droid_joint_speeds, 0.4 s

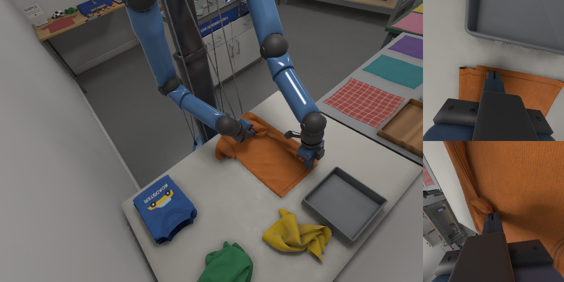R joints -10 -12 96 40 -79 3, 346 -25 27, 0 64 -77, 0 -77 -64, 2. L joints -21 38 36 -4 -66 23, 625 16 28, 16 0 -99, 0 -100 0, 3. Torso joints 771. Base. Camera 798 -467 796, -56 28 -78, 61 78 -16

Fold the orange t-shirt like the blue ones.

[-0.01, -0.02, 0.17, -0.17, -0.12, 0.13, 0.71, -0.06, -0.01, 0.04, -0.04, 0.01, 0.07, 0.69, 0.000, 0.000, 0.000, 0.000]
